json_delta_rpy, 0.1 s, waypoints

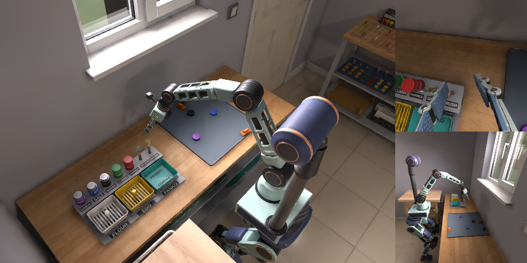R 653 155 195, 39 17 -90, 39 -92 0, 58. Base. Camera -187 792 1364, 42 -50 -76, -74 -67 4

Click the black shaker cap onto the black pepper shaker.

{"arm": {"position": {"x": 11.6, "y": -124.2, "z": -12.4}, "rotation": {"roll": -0.2, "pitch": -0.1, "yaw": -10.0}}, "base": {"forward": -0.4, "left": 0.3, "turn_left": 0.0}}
